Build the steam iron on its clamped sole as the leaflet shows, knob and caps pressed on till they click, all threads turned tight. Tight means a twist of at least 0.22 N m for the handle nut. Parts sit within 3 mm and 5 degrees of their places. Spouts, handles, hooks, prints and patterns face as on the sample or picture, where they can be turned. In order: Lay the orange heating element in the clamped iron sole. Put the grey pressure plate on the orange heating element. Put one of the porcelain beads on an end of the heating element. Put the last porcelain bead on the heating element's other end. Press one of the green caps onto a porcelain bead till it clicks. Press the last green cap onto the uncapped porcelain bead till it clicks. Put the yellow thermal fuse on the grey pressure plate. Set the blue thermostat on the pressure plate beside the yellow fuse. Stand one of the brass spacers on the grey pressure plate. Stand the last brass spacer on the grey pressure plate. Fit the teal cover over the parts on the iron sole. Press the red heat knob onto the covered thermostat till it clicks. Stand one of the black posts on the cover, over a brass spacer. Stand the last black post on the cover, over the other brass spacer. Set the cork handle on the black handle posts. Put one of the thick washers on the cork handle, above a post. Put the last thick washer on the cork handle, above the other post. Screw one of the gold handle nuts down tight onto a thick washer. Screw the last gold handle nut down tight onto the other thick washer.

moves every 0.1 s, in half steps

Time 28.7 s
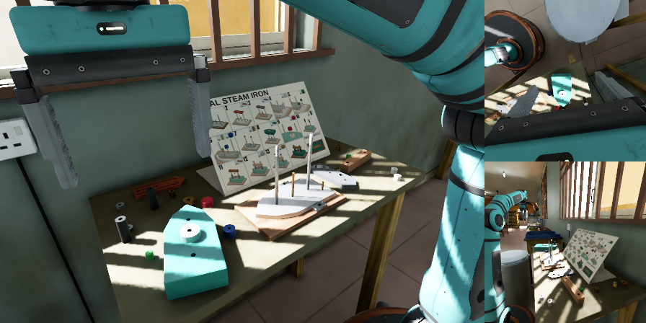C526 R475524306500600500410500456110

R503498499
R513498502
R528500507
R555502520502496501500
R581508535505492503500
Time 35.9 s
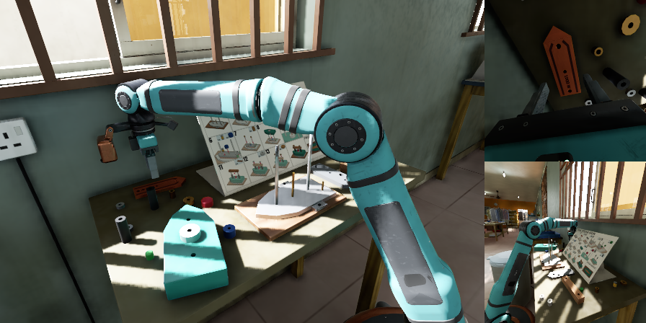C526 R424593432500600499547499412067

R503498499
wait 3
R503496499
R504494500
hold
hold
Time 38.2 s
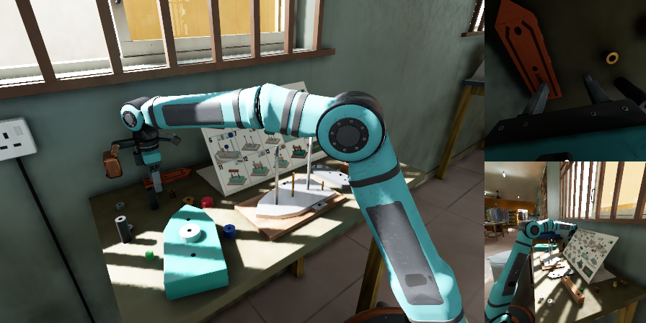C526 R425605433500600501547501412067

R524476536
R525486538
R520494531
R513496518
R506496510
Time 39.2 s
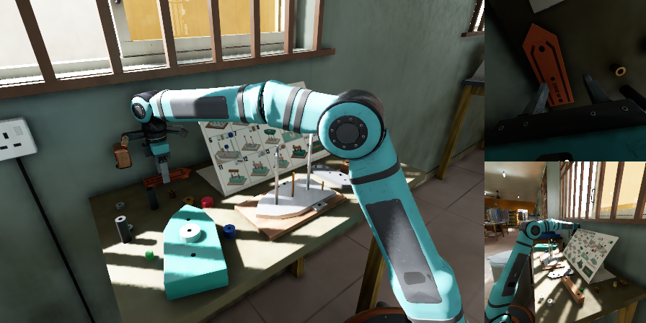C526 R429602441500600500547500412071

R507498504500498500540
R508498507500496500528
R508500507
R505504503
R504508500
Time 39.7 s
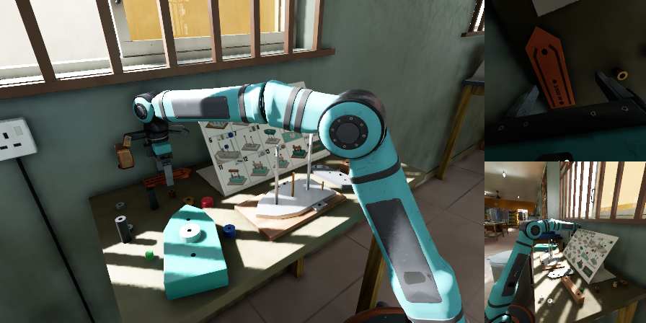C526 R430603442500600500549500413110

R503512499
R503514499
R503512499
R503508499
hold
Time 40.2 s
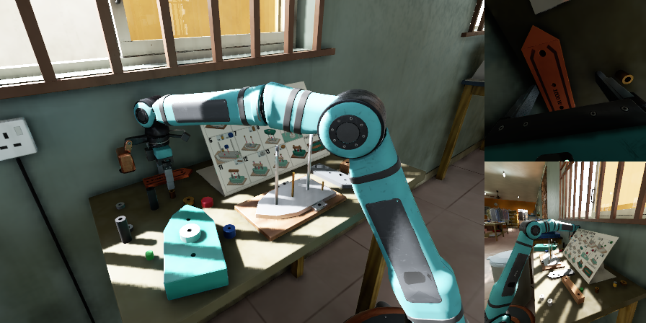C526 R430606442500600500549500413110

R503500499
hold
hold
hold
R501496498500500500460
R501496498500500500460
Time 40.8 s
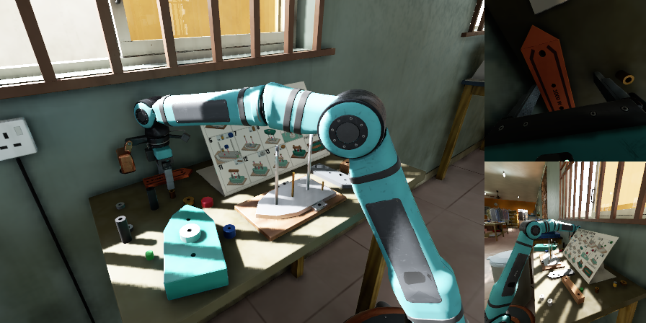C526 R430607442500600500549500413093

R503496499500500500460
R503496499500500500460
R503496499500500500460
R503496499500500500490
R503496499500500500490
R503496499500500500490
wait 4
R502484497500502500500
R505474491500504500500
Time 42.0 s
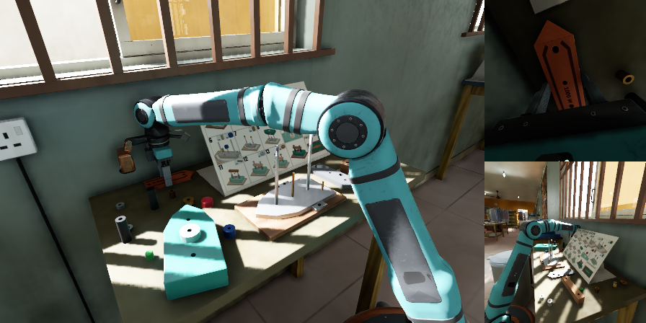C526 R430606442500600500549500413059

R507472474500512500500
R511476456500522500500
R520460436500538500500
R532436427502552501500
R546416428501562503500
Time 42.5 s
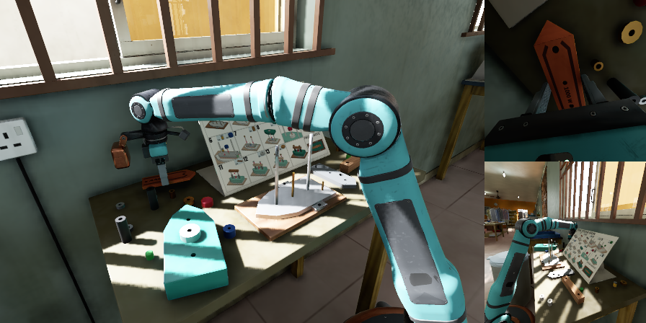C526 R433598431500600500528500404059

R552410434499568502500
R558410445500570500500
R561416452498572500500
R564420458500570500500
R564424462500570500500
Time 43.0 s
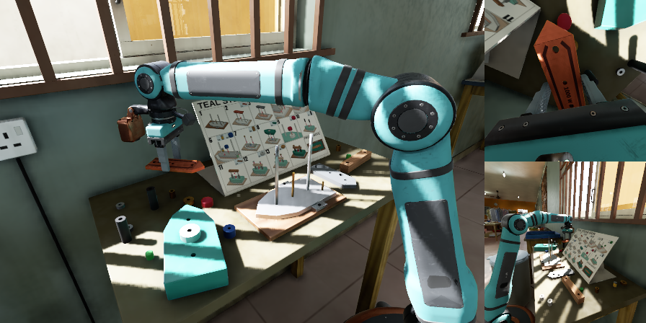C526 R446579418499600500471500404059

R567428467500572500500
R568432471500572500500
R572436472500572500500
R573438475499570498500
R577442476499570499500
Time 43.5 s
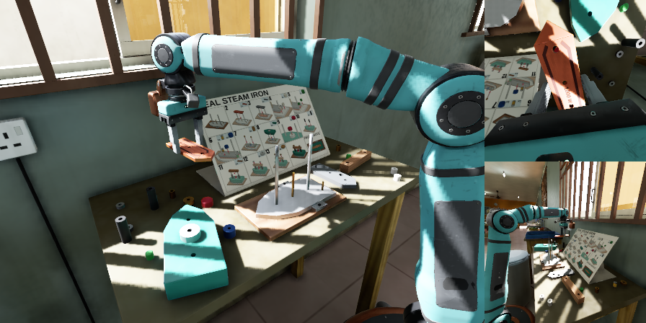C526 R462564411500600500423500436059

R579444480500572500500
R581446481500572500500
R582448482500572500500
R586454485501570498500
R589456485500570498500
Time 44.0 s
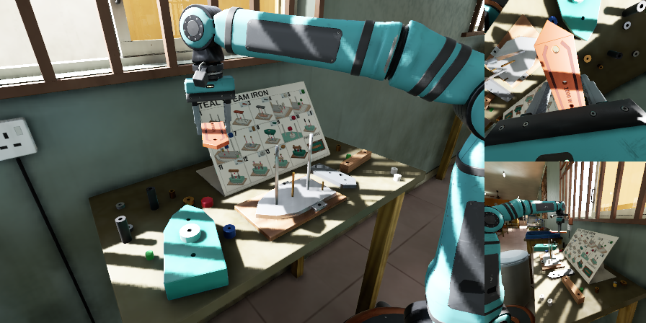C526 R480552407500600500400500490059

R596460487500570500500
R600462490500572500500
R606468492500572500500
R610472492500572498500
R619482497499570498500
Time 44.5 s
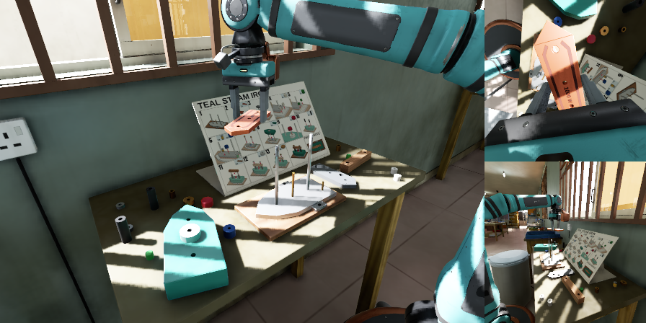C526 R504545405500600500412500547059

R623494497500568500500
R618514501500562500500
R602530501500550500500
R567542502500532497500
R536544500501516498500
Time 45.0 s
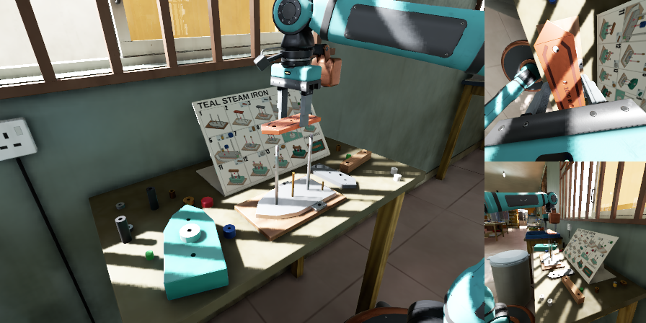C526 R528549405500600500442500581059

R512538501
R506526499500502500500
R501512498
hold
hold
